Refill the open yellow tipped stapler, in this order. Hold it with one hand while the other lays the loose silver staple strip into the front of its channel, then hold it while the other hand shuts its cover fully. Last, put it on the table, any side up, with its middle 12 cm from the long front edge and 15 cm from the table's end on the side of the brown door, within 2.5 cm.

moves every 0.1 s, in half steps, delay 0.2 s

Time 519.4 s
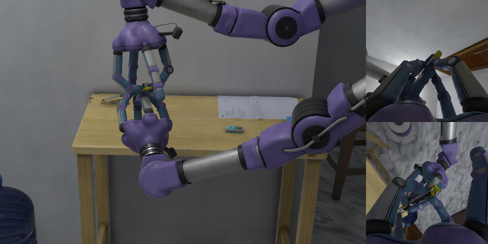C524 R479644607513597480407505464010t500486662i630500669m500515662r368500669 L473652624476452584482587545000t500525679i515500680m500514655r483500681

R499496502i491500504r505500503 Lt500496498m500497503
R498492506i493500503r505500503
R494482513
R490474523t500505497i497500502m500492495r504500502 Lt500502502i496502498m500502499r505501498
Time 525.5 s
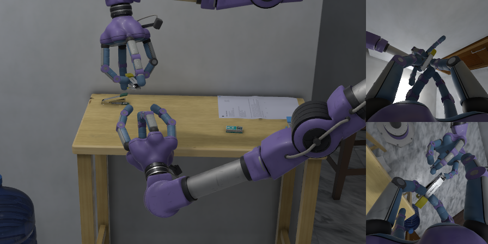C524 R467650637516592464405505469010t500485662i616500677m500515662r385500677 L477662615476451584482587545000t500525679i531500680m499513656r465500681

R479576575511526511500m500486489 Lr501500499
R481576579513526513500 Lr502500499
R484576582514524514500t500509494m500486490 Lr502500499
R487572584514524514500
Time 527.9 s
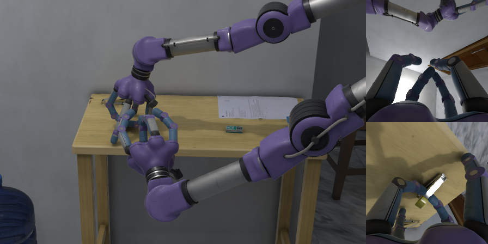C524 R455710702471596505406471518009t500486662i616500677m500515662r385500677 L477663614476451584482587545000t500525679i532500679m499513656r468500679

hold
hold
Rt500505497m500493496
Rt500500501m500499500
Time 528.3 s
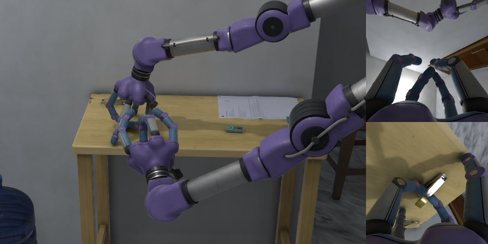C524 R455711702471596505406471518009t500486662i616500677m500515662r385500677 L477663614476451584482587545000t500525679i532500679m499513656r468500679

Rt500498500m500502500
Rt500496499m500504499
Rt500489500i509500496m500510499r491500496
Rt500483499i517500491m500517499r481500490
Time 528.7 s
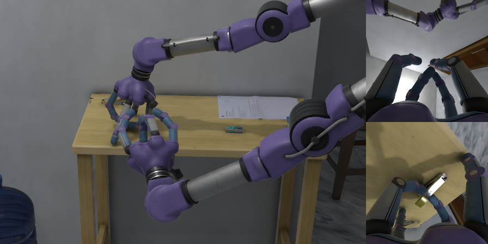C524 R455711702471596505406471518013t500484663i616500677m500517663r385500677 L477663614476451584482587545000t500525679i532500679m499513656r468500679

Rt500487500i521500487m500513500r480500489
Ri518500487m500507501r484500489
Ri514500489r489500491
Ri510500492r491500493
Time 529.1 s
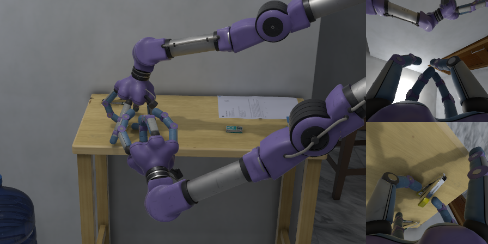C524 R455711702471596505406471518043t500468662i633500668m500531662r367500668 L477663614476451584482587545000t500525679i532500679m499513656r468500679

Rr492500493
Rr495500496
Ri501500499
hold
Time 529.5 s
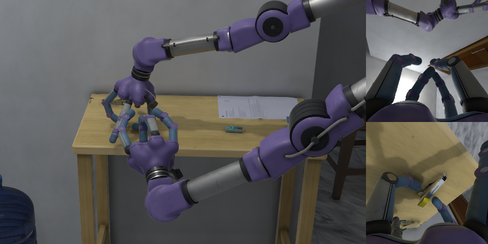C524 R455711702471596505406471518044t500468662i645500658m500532663r356500659 L477663614476451584482587545000t500525679i532500679m499513656r468500679

R500498500
hold
R502496501
R502492501
R503490500
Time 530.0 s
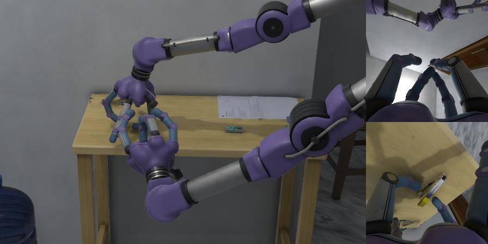C524 R455711702471596505406471518044t500468662i645500658m500532663r354500658 L477663614476451584482587545000t500525679i532500679m499513656r468500679

R504486498
R507484498
R508478499
R511474499
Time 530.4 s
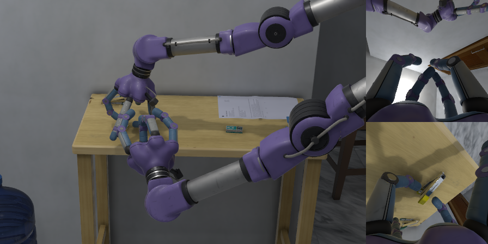C524 R455708702471596505406471518044t500468662i645500658m500532663r354500658 L477663614476451584482587545000t500525679i532500679m499513656r468500679

R515470497
R518466496
R521464496
R521464496
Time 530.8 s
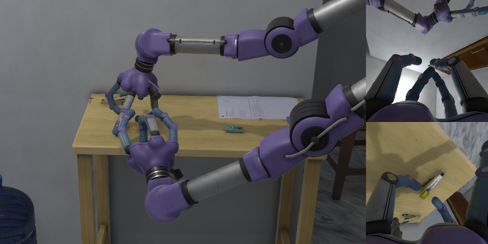C524 R458703702471596505406471518044t500468662i645500658m500532663r354500658 L477663614477451584482587545000t500525679i532500679m499513656r468500679

R518470496
R514478496
R508486496
R504494498
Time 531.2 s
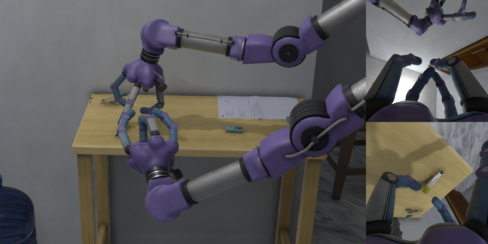C524 R462695701471596506406470518044t500468662i645500658m500532663r354500658 L477663614477451584482587545000t500525679i532500679m499513656r468500679

R502498501
hold
hold
hold
